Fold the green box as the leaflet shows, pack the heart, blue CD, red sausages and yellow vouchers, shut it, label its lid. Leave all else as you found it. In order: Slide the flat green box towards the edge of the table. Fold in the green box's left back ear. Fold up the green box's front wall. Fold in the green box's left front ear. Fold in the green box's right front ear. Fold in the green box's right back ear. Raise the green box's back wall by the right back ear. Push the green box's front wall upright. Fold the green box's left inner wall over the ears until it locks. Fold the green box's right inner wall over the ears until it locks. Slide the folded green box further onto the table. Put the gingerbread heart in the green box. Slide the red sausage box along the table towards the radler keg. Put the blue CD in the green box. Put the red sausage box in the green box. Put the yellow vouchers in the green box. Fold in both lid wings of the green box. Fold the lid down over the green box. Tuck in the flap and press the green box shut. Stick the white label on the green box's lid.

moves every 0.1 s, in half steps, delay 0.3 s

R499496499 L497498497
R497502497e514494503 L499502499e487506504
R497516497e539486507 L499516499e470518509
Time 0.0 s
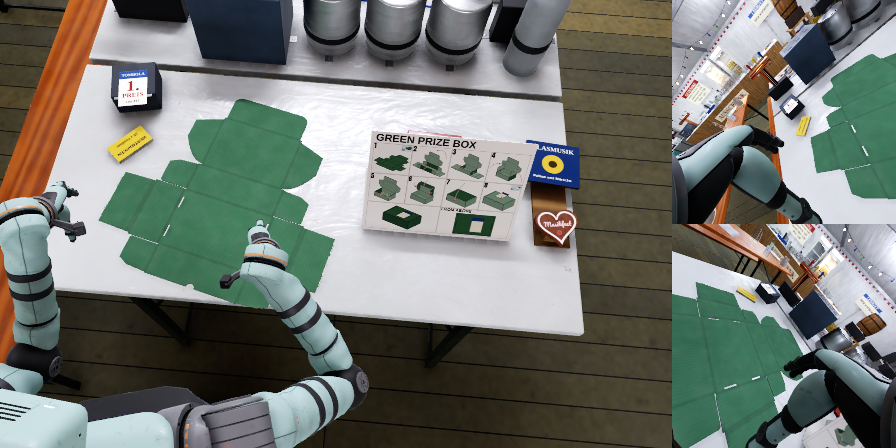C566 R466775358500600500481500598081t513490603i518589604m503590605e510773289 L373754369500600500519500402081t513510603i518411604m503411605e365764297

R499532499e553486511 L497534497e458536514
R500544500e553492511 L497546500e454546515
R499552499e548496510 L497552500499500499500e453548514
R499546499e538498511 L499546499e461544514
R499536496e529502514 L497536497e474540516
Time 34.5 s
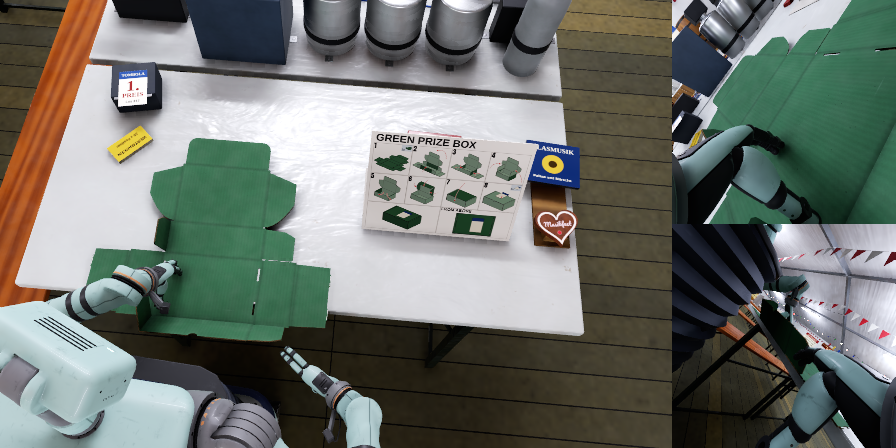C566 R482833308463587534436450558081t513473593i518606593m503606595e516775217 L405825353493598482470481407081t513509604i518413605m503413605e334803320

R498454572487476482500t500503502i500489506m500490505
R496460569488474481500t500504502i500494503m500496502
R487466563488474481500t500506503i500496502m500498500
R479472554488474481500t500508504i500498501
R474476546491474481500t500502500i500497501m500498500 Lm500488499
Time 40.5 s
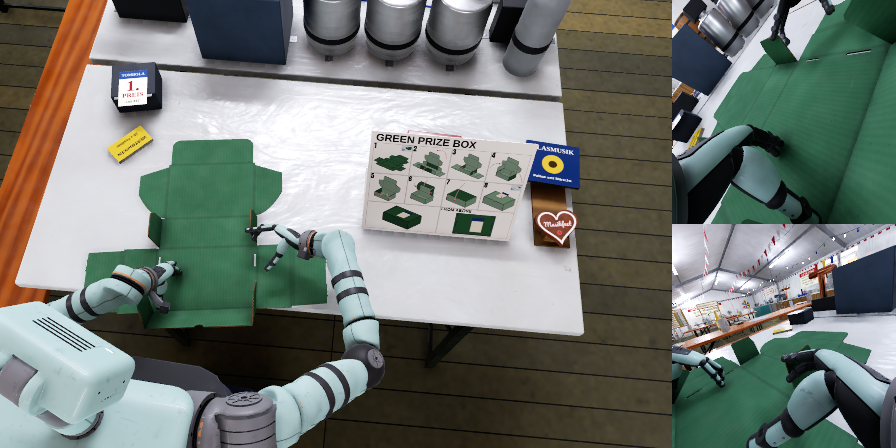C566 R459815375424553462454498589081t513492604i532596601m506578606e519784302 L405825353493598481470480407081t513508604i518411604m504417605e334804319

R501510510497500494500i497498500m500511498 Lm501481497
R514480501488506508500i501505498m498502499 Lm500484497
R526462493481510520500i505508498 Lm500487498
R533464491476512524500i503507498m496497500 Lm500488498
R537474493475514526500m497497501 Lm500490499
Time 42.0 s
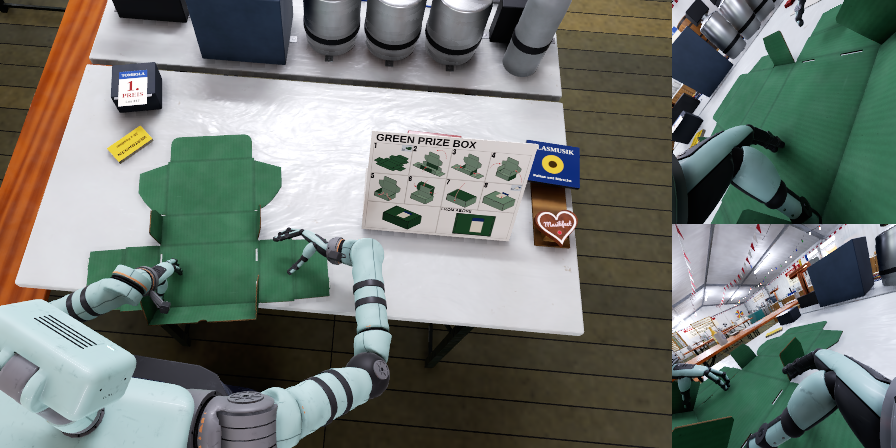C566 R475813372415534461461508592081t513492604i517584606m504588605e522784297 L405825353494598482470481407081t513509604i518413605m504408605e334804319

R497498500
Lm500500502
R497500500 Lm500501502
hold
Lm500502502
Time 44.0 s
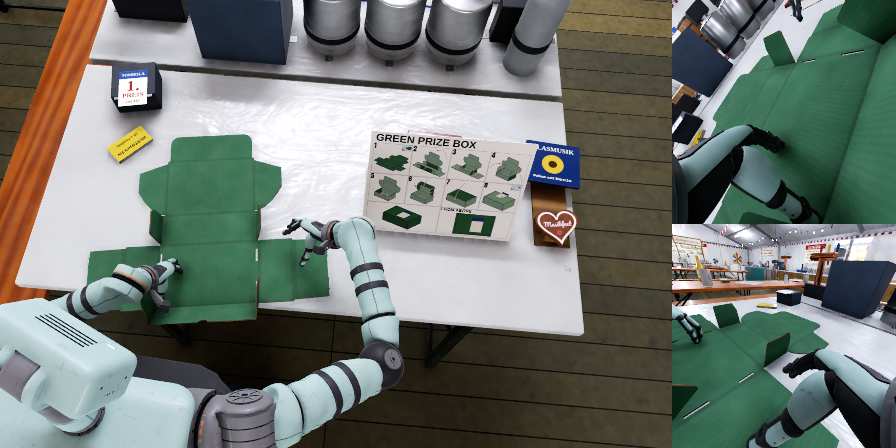C566 R482814378453582468456509589081t513492604i517585605m504588605e528774300 L405825354494598482470481407081t513509604i518413605m504410605e334804319

R507508510513494469500 Lm499510503
R507508510513492469500
R507512510514492468500
R507514510514494468500 Lm500511503
R505522509512494472500 L495514494
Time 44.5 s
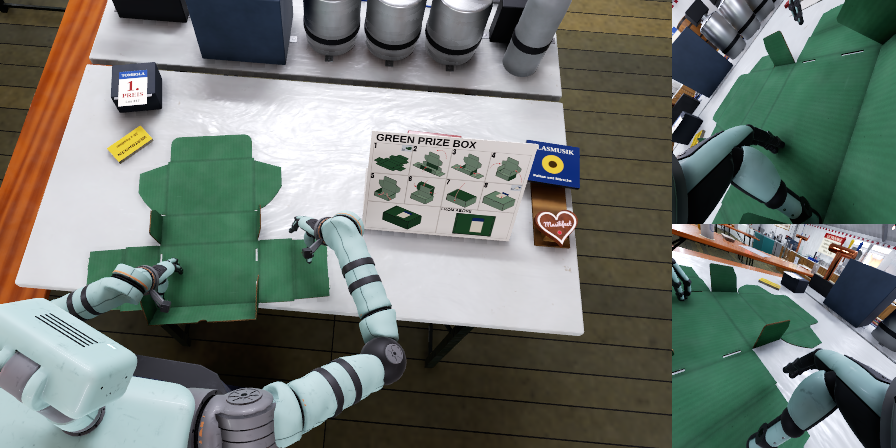C566 R485818381481596478453511587081t513492604i517586605m504588605e528771302 L406825354494598482469481407081t513509604i518413605m503410605e334804319

R504540504510496475500 L495502494
R503540492508498482500 L495498494m500512503
R503518470505504490500
R505506452500508497500
R506506451497512500500m500495501 Lm499503500
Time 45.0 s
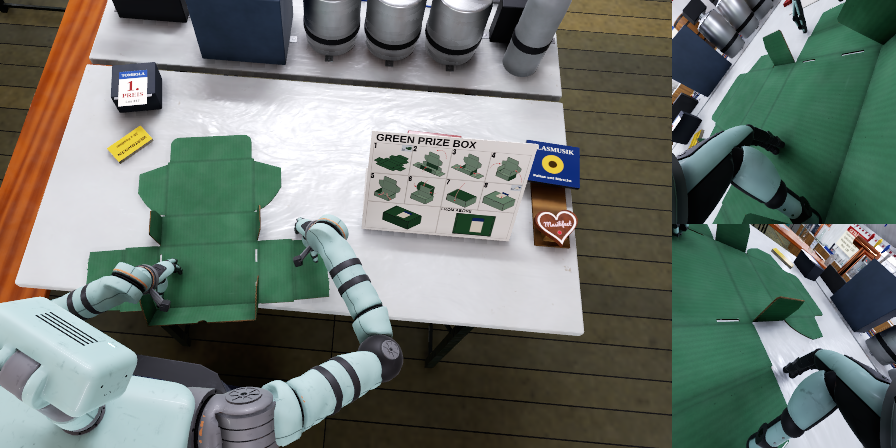C566 R488826383506599488452513587081t513492604i517586605m504588605e527773302 L405824354493598480469479407081t513509604i518413605m504416607e335804319

R506504451497514500500m501494501 Lm499501500
R503504451496514501500m501493501 Lm500498500
R503504451496514501500i501501500m501493501 Lm500495500
R502504449496516498500 L499500499m500493499
R499504460496512498500m500494502 L499506499m500491499
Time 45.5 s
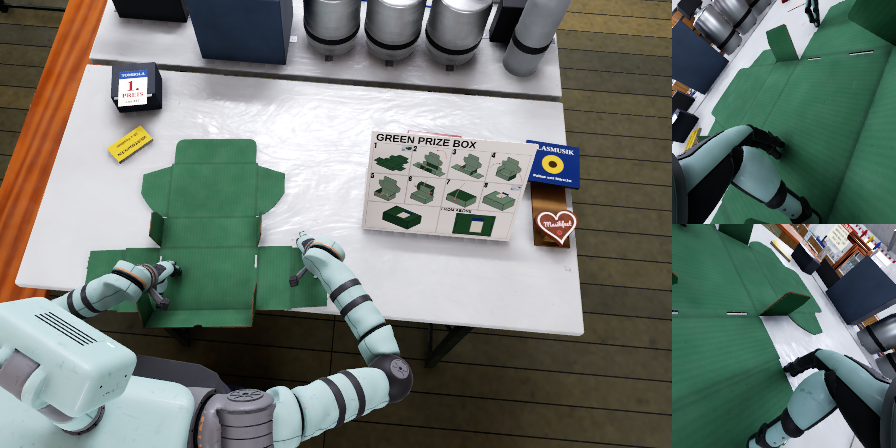C566 R489826371505599489462512592081t513492604i517587605m503590604e532772291 L405824353493597478470477408079t513509604i518413605m503422607e335804319

R499504479 L499516499m500490499
Ri501497501 L499520499m500489499
Lm500487500
Ri500496501 L499518499m501485500
Rm500494501 Lm501484499
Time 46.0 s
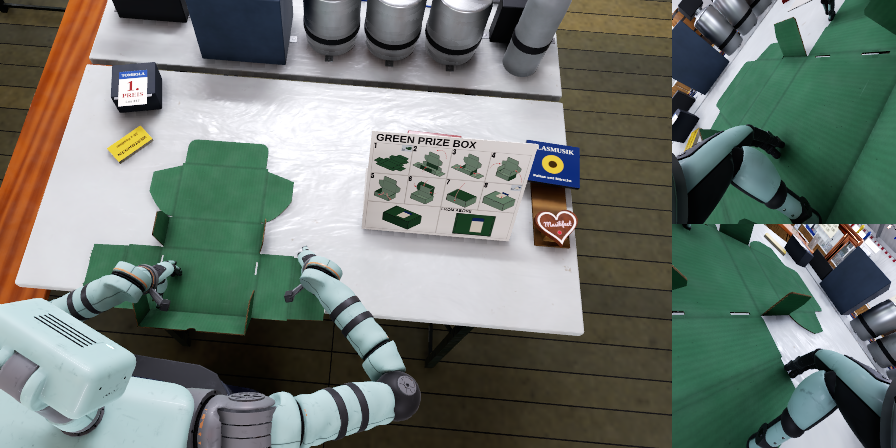C566 R489826364505599489469512594081t513492604i518590604m504588605e535771285 L405825353493598480470479407079t513509604i518413605m503421605e335804319

Lm501482499
Ri500497501 Lm501481499
Lm501479498
Ri500496501 Lm501478498
Lm502476498
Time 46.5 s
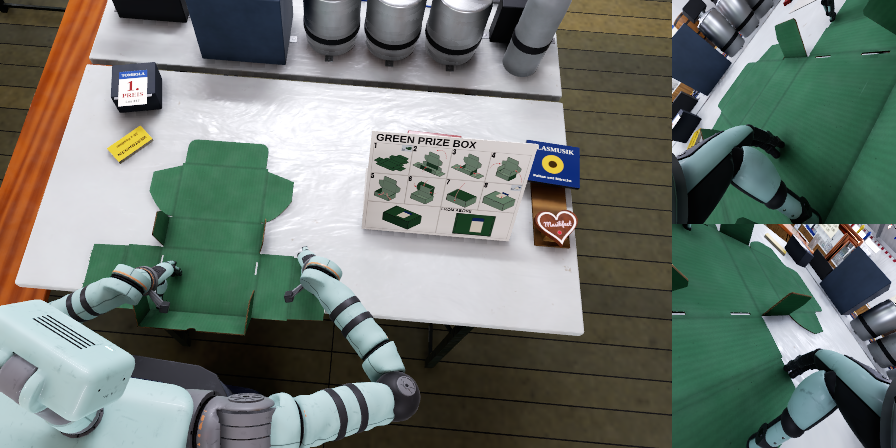C566 R489826364504599489469512594081t513492604i518588604m503588605e534772286 L405825353493598481470480407080t513509604i518412604m503420605e334804319

Li500501500m502475497
Li500502500m502473496
Rm501494501 Li500503501
Ri500495501 Li500504501m502472496
Li500505501m502472495
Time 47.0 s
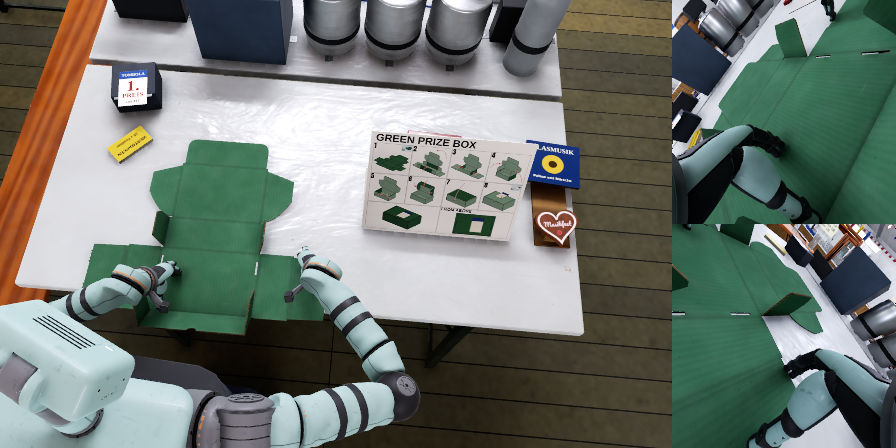C566 R489826364505599489469512594081t513492604i518588604m503588605e534772286 L405825353493598481470480407080t513509604i518413604m503419605e335804319

Ri500494501 Li500506501
Ri500492502 L500518503i500501501m501471494
Ri500490503 Li500499500
Ri500489503 Li500498499m501470493
Ri500488503
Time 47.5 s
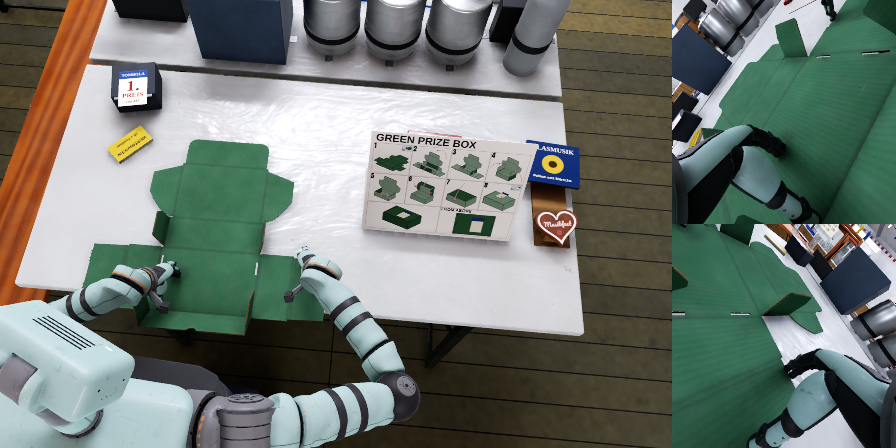C566 R489826364505599489469512594081t513492604i518588604m503587605e534772286 L405825353493598481470480407078t513509604i518418606m504419605e335804319

Ri500488502 Li500497500m501473493
Ri501488502m500498500 Li500496500
Ri501489502m500499500
Rm500501500 Lm501480495
Rm500502500 Lm501481496
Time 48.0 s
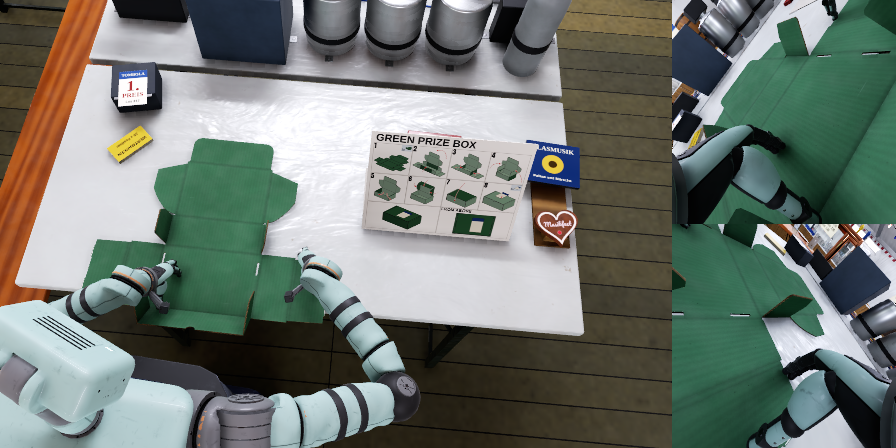C566 R489826364505599489469512594079t513492604i516581606m504584606e535772286 L405825353493598481470480407081t513508604i518413605m504410603e334804319

Rm500504499
Ri502491501 Lm501482497
Lm501483498
Lm501484498
Lm501484498
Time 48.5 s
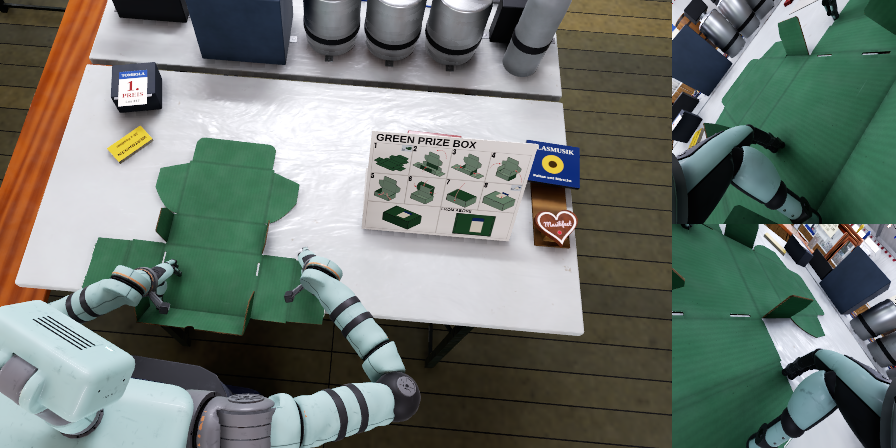C566 R489826364504599489469512594080t513491604i516581606m504587605e535772286 L405825353493598482470480407081t513508604i518413605m504410603e334804318

Lm501485498
Ri503491501
hold
R495486507493502504500 Lm501485498
R489454521491506511500i502491502
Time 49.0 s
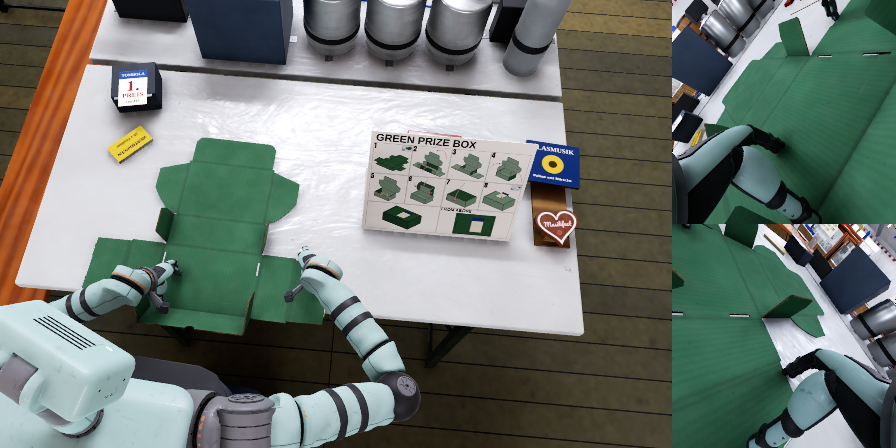C566 R489826364504599489469512594081t513491604i517581606m504587605e534772286 L405825353493598482470481407081t513508604i518413605m504411605e334804319

R482440533491510519500 Lm500486498
R477454540490514525500i499508499
R473472541489516529500i499513497
R470478541487518531500i499512497 Lm501487499
R470478541487518531500
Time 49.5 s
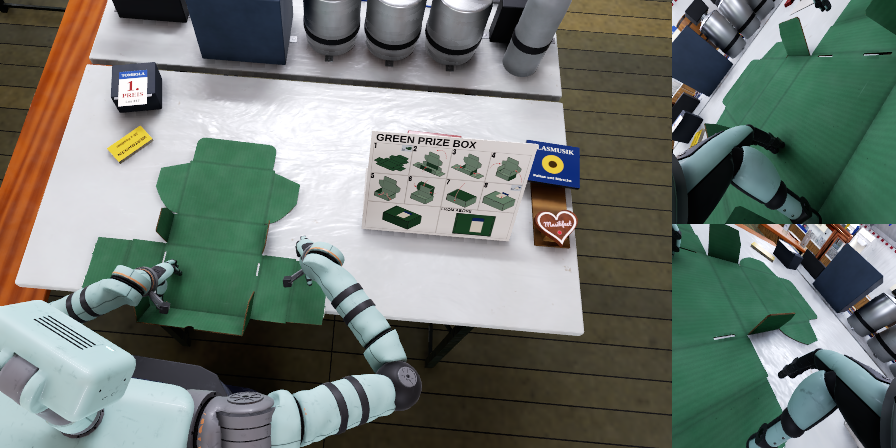C566 R486817369491598483475514596077t513491604i519575607m504587605e534768292 L405825353493598482470481407081t513509604i518413605m503411605e334804319

R470480541489518532500
R470480538489518532500i500501500
R470480536490518531500i500501500 Lm500487499
R469484531490518531500
R468484530489518532500
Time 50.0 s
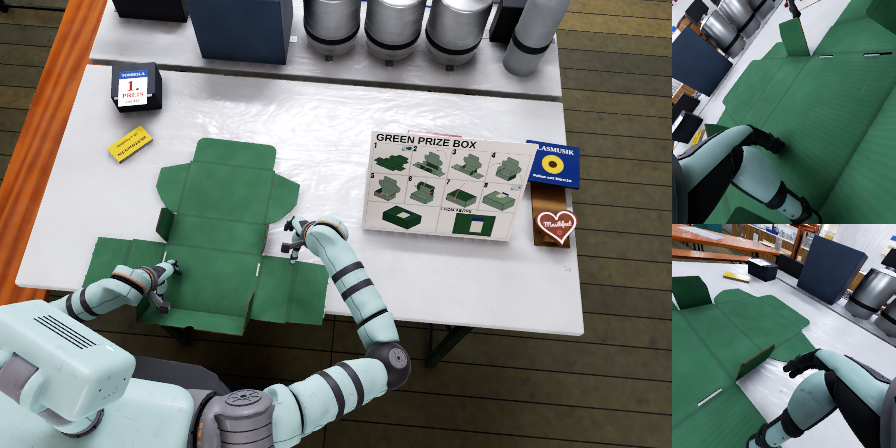C566 R478811379462590477485519597081t513491604i518586605m504587605e530770300 L405825353493598482470481407081t513509604i518413605m504411605e334804319

R466486526489518529500
R465488521489518529500 Lm501488498
R465488521489518532500e479524506
R465488521489518532500e479526506
R464488520489520529500e480522505
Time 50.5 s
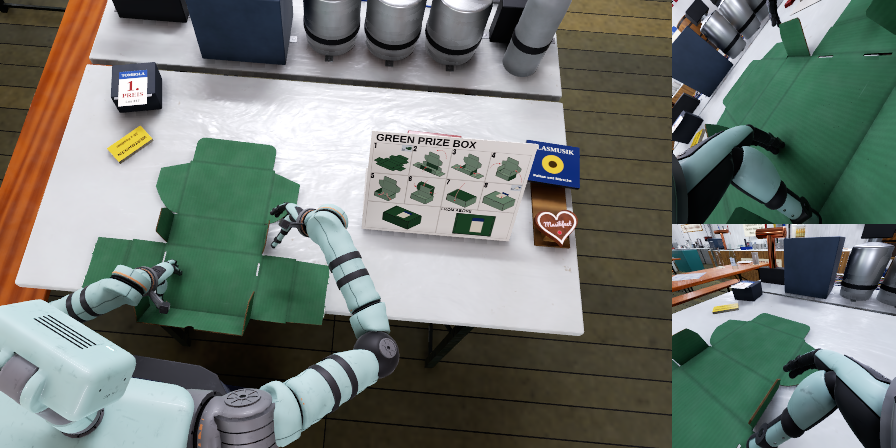C566 R467806387432569477496527596081t513492604i518587605m504587605e524774306 L405825353493598482470481407081t513509604i518413605m503412606e334804319

R464488520489520529500e481520503
R472494517489518532500
R485506511489518532500
R501520504490518531500 Lm500489499
R518534499489518529500
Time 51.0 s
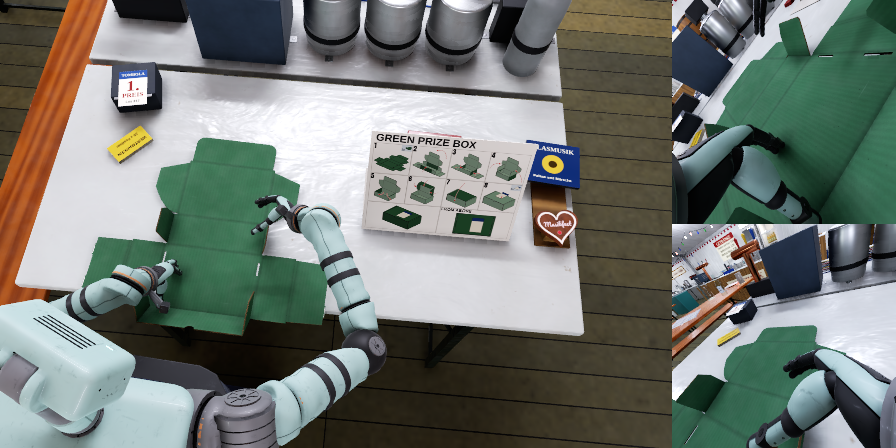C566 R457802392411543485503538593081t513492604i518587605m504587605e519780307 L405825353493598482470481407081t513509604i518413605m504411605e334804319

R521540497487518531500
R516542494489518532500
R495534486492514524500 Lm500489500
R466518475497508511500
R460494466
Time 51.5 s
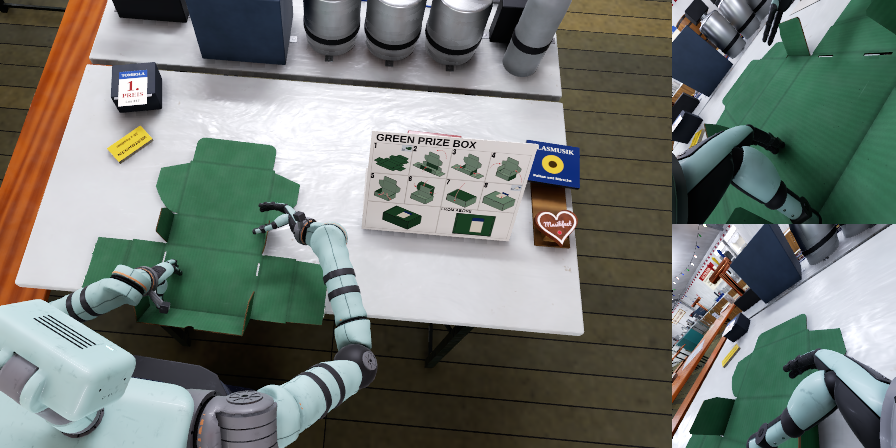C566 R460809392402517497505548588081t513492604i518587605m504587605e516787302 L405825353493598482470481407081t513509604i518413605m503412605e334804319

R476472462503500500500
R492466461513500499500
R497476462527500500500m499499501
R496484457534500499500m498499501 Lm500489499
R495486447536500497500
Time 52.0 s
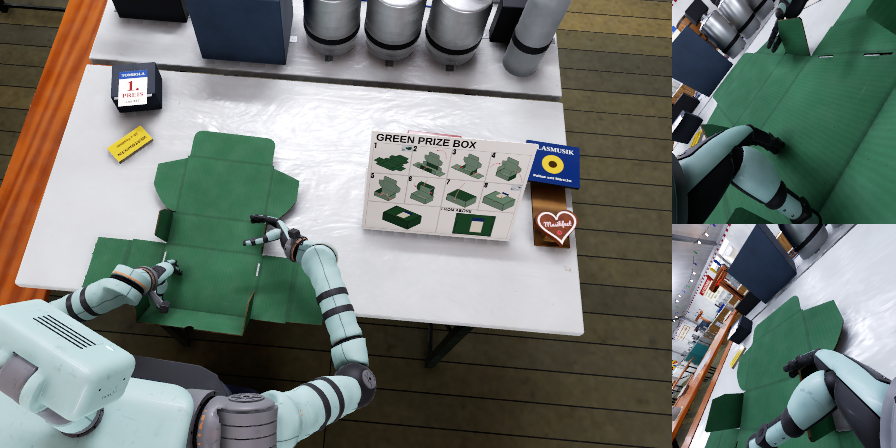C566 R454808383400510502507546588081t513492604i518587605m505589605e516793290 L405825353494598482470481407081t513509604i518413605m503412605e334804319

R493490439530498500500
R490494436521500502500m498498500
R487500433505500506500 L505500490490506501500m500490500
R489506432491502511500m497497501 L517464474492514500500
R492506447487502512500 L533436456496522496500
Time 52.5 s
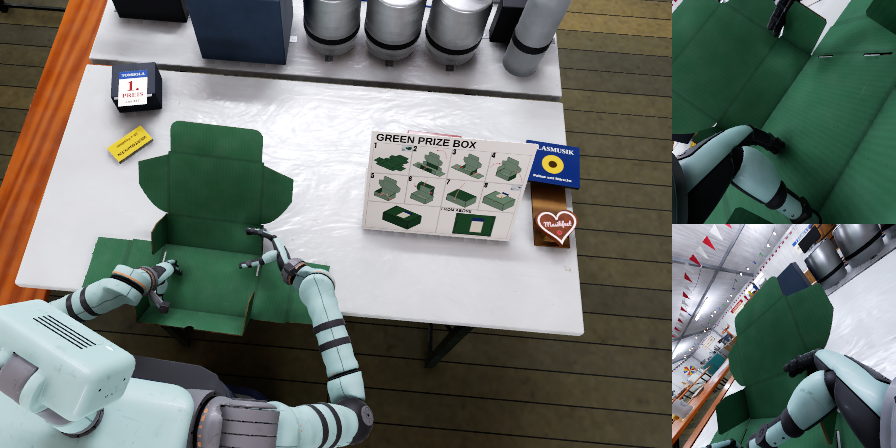C566 R453804368401510505507519598081t513492604i518587605m505589605e513800273 L405825353494598482470481407081t513509604i518413605m503411605e334804319

R496504472 L544432438502530493500m500506500
L548444431505534490500m500509500
Rm495500499 L545458437506536489500m500509500
Rm495501499 L539472445505536490500
L533482450506536492500
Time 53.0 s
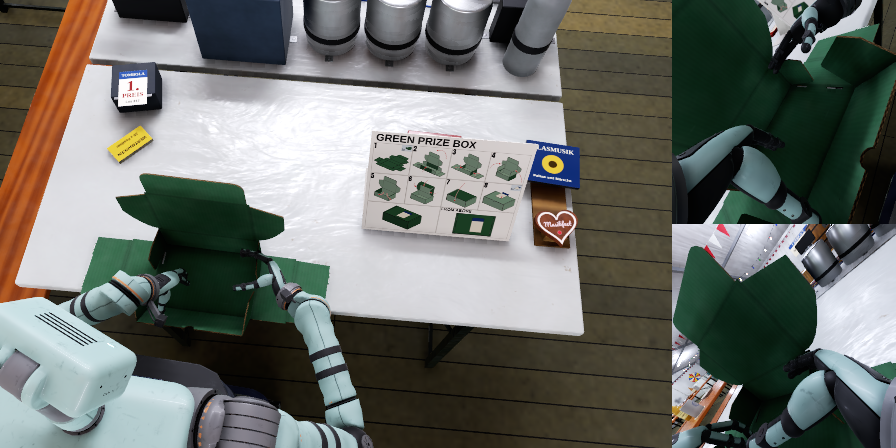C566 R451804358400504507507524597081t513492604i518587605m505586606e514799262 L413813342494598483452482414081t513509604i518413605m503406605e341805319

L532488455507536490500
Rm496502499 L530490456506536489500
L530492456506536489500
Rm496503500 L531490457506536489500
L530492459506536489500
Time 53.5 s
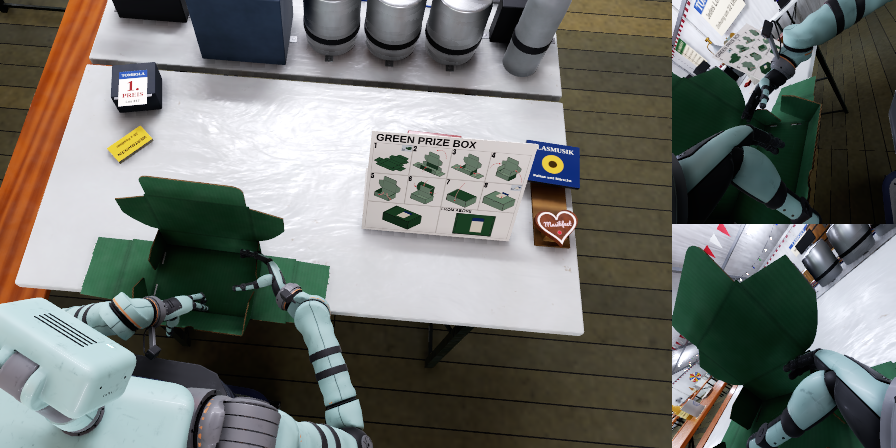C566 R451804358400504506507524597081t513492604i518587605m504586605e514799262 L425807327499600492422494437081t513509604i518413605m503412605e346804321

Rm496503500 L527494459506536489500
L510510464506534489500
L481538474506532489500
L455564484506532492500
L438578492506530492500
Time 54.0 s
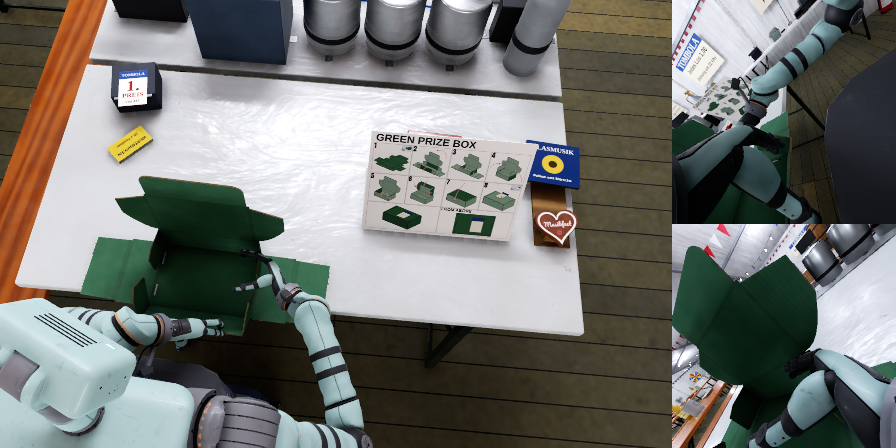C566 R451804358400504506507523597081t513492604i518587605m504588606e514799262 L432807316507600499406506467081t513509604i518413605m503412605e346803323

Rm496501499 L443570503505524493500
L464548520502518496500
L483518532500510497500
L496486539
L503468541
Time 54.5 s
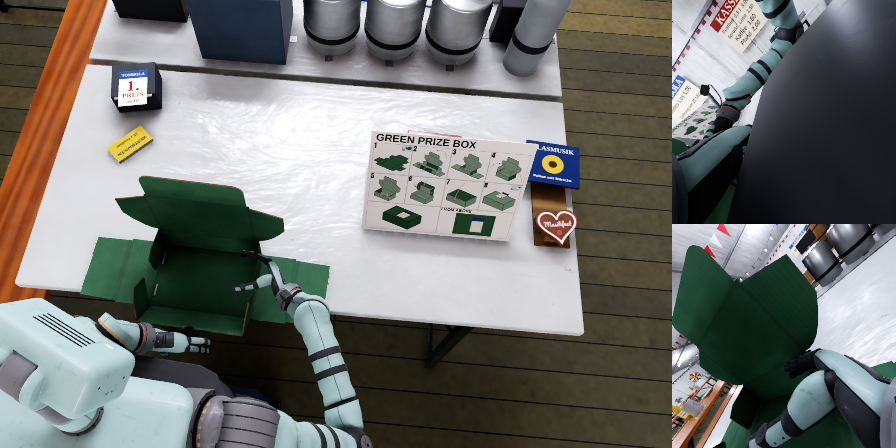C566 R451804358400504507507523597081t513492604i518587605m503588605e514799262 L420824316513599501401513492081t513509604i518413605m503412605e319797320

L503462541
R499506499501498501500 L502464544
R499510496510500502500 L504468548
R499514496518500502500m496502499 L503478538
R497514497521500502500 L501488518
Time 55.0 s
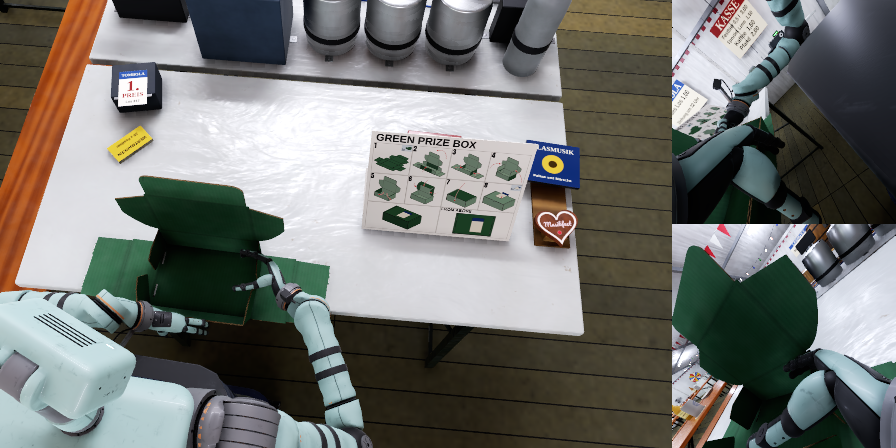C566 R451804358400504506507522597081t513492604i518587605m504587605e513800262 L419818328514599501401514493081t513509604i518413605m504413605e318789330

R497514497520500504500
R497514497518498502500
R499516499520498501500
R499516499521500502500 Lm499499500
R499512499514500503500m495500500 L488500490
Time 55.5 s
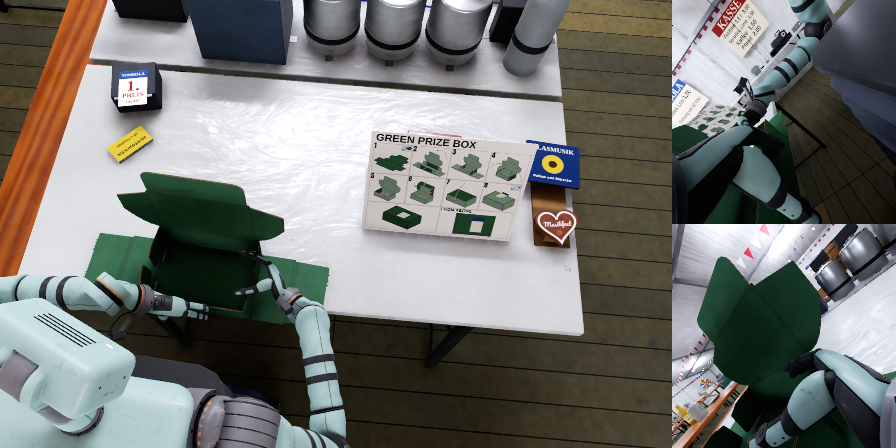C566 R451807357400502507507502600081t513492604i518587605m504589605e501806258 L420815333514599501401514493081t513509604i518413605m504413605e319786334

L464500476m499498500
Rm495499500 L442502472m500499500
Rt497500500 L427504483m501500500
Rm496498500 L439502493
R500506500t497499500 L470500497
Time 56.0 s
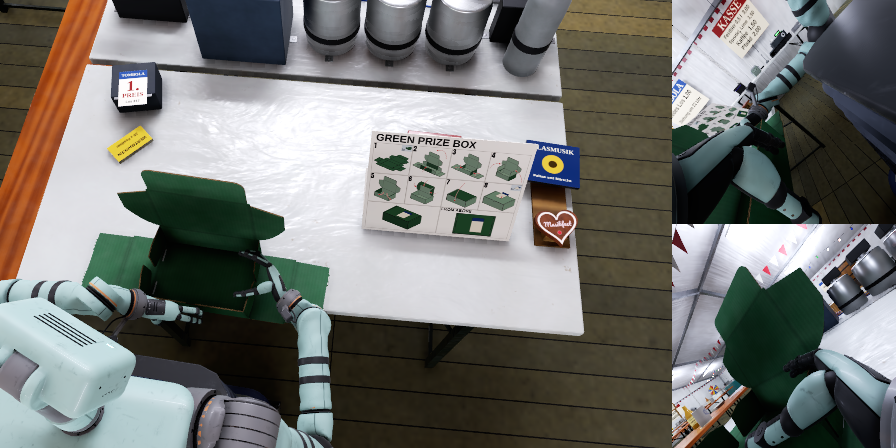C566 R451808357400501507507489599081t515492604i518587605m503589605e495809258 L413815329514599501401514493081t513509604i518413605m503412605e311785329

Rt497499499
Rm496498501
R501506499t497500499
hold
Rt496499499
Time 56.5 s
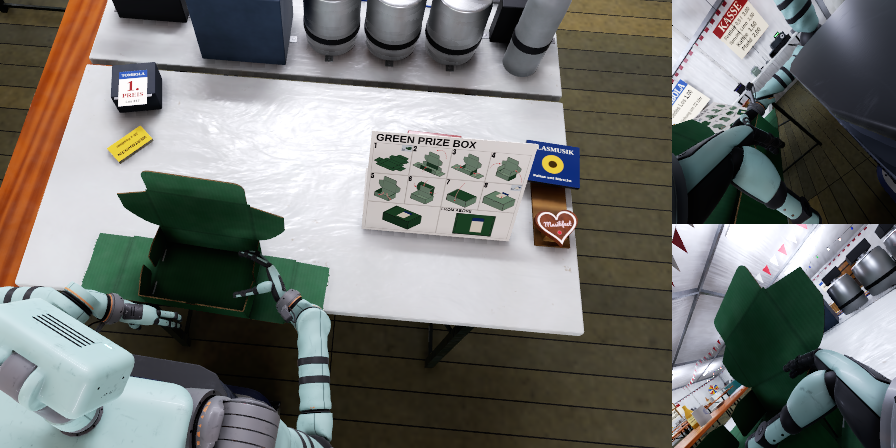C566 R450808357400501507507490599081t514492604i518587605m504588605e495809258 L405816328514599501401514493081t513509604i518413605m504412605e303781325

Rt497498500i500498501m497499500 L499498499
Rt498508502i499491503m499496500
Rt499520503i499484504m500492501
Rt499527502i499482503m499490500
Rt499516502i500493501m499496500
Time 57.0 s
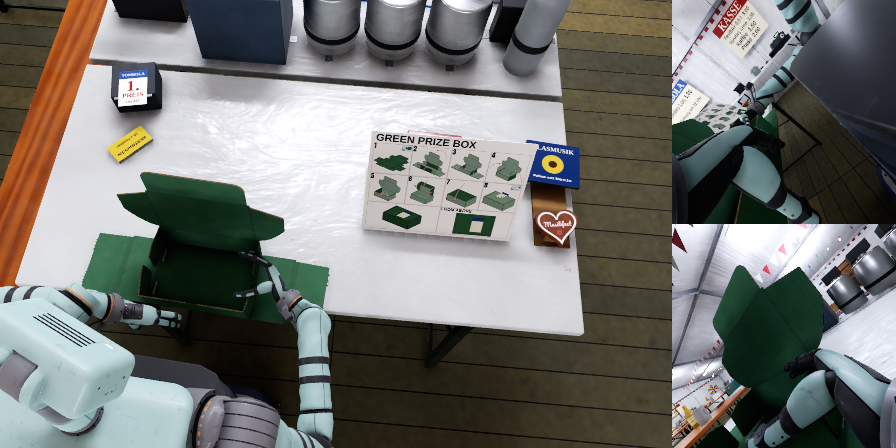C566 R451808357400501507507490599081t514491604i518587605m504587606e495809258 L404816328514599501401514493081t513509604i518413605m504412605e303780325

Rt499501501i500503500m498501500
Rt499488500i500510499m498505500 L494496500
Rt499486499i500510498m498505500 L459494508
Rt499488498i500508498m498504500 L423492517
Rt498491498i500506499 L408498525
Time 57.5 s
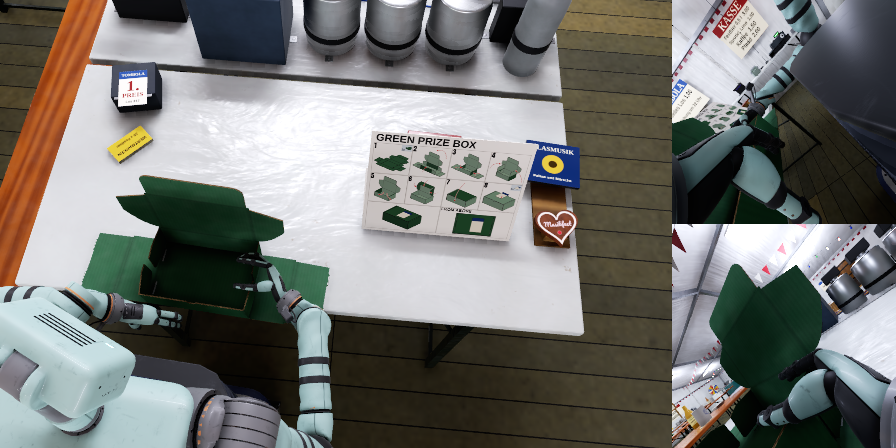C566 R451808357400500507507490599057t514509607i517576608m506582606e495809258 L404816328514599501401514493081t513509604i518413605m504412605e302780325

Rt498493498 L410506532
Rt496493498i500502499 L416512542500496503500
Rm498501500 L428514552497490506500
Rt495494499i500503499 L452510572497484508500
L472504588497478514500
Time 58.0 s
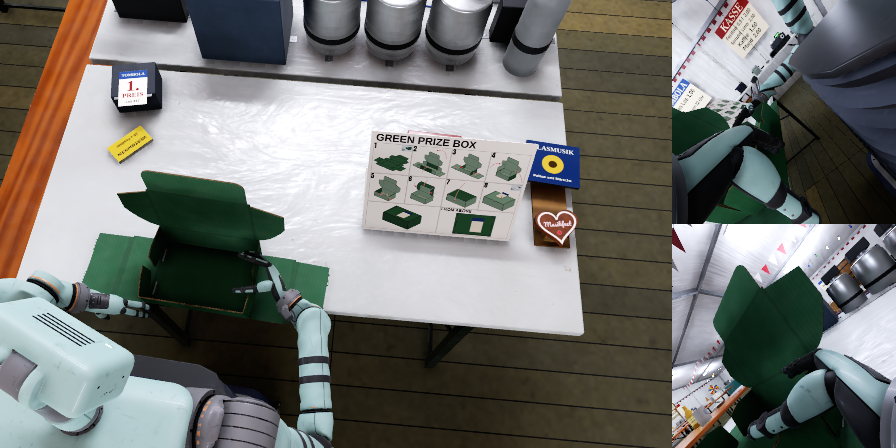C566 R450808357400500507507491599073t518499606i517583606m506586606e496809258 L381817336514599501401514492081t513509604i518413605m504412605e285757317

Rt495495499 L479500593496476517500
L482498593497476514500
L482500593497474514500
L481504594498474515500
L479508593496474517500
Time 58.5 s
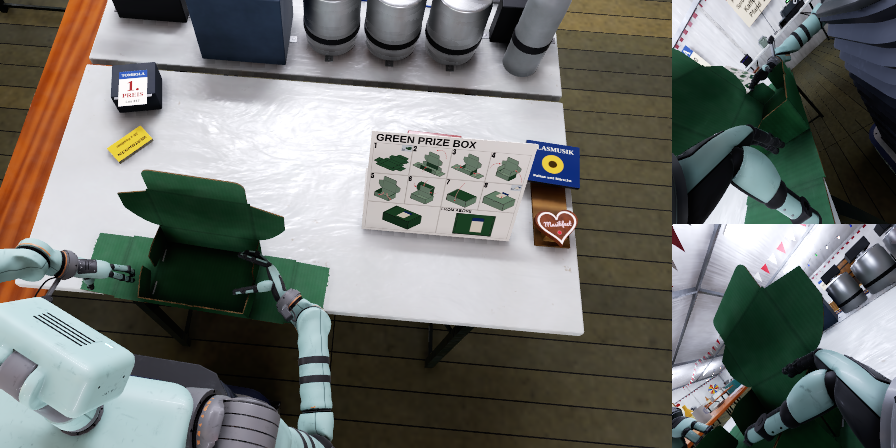C566 R450808357400501507507491599078t518495605i517584606m506588606e496809258 L371819360503600498404502472081t513509604i518413605m504412605e287752323

L478512588497476514500
L481530571498480513500
L487544548498484510500
L491530508500488506500
L493510471503490503500
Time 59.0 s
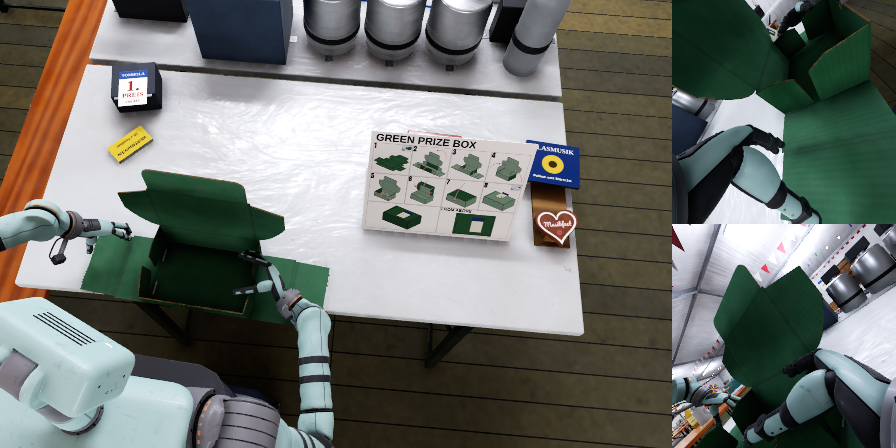C566 R450808357400501507507491599078t518496605i517584606m506588605e496809258 L365823384491599493413489452081t513509604i518413605m504412605e294756332

L488508454500490503500m499502501
L488508454497488503500
L494506467m501507502
Lm501508502
Lm501510502
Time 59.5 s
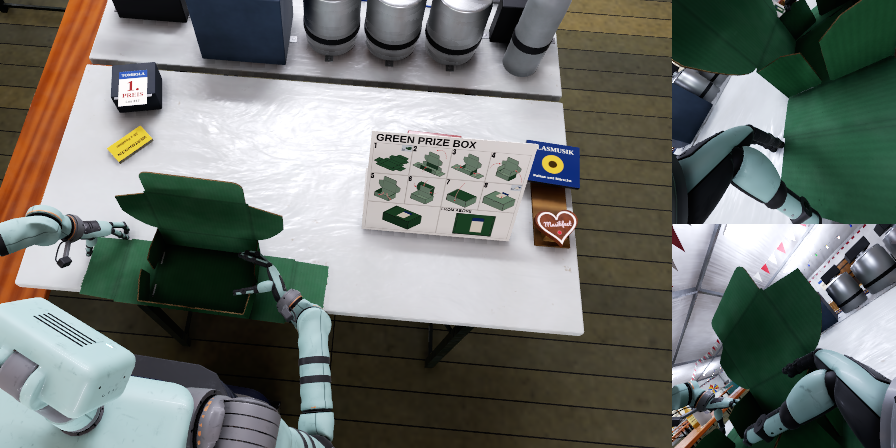C566 R451808357400501507507491599078t519495605i517584606m506588605e496809258 L362826380490599493420488442081t513509604i517412605m502407604e292756329

Lm502510502
Lm502510502
Lm502510503
Rt494503501i500495500m497492500 L498502491t500495501i501503501m501505502
R500506497501500501500t495517502i500485501m498487500 L493480487501500499500t500490501i500508501m500507501
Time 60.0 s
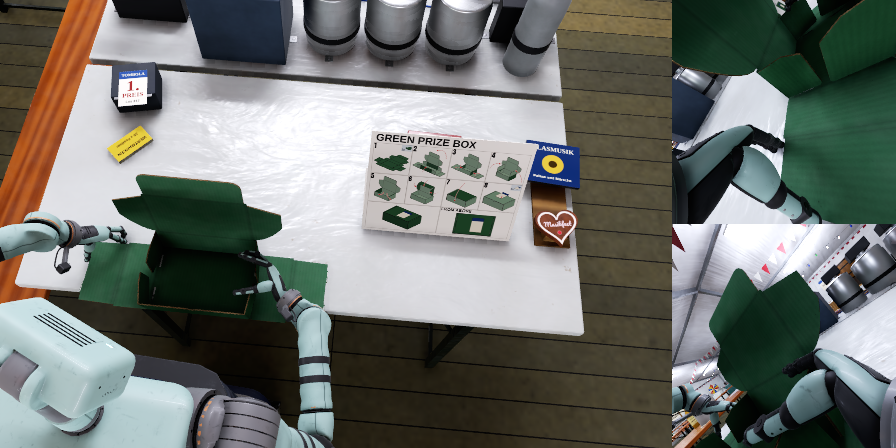C566 R451808357400501507507491599078t518495605i517584606m506588605e496809258 L362826378490599493420488441081t513509604i517412605m503409604e291756328

R500508497t497534500i500476499m498483499 L488458481505500493500t500487500i500512500m500511500
R499508499501500501500t499544495i500472496m498483499 L480466464510500488500t499489500i500511500m500511500
Rt500532494i500483497m498489499 L472490446515498481500t499491500i500509500m500512500
Rt499511495i500498500m498498500 L470502438517498477500t500489500i500511500m500512500
Rt498489501i500510502m498504501 L470504438518500478500t500488500i500511500m500512500
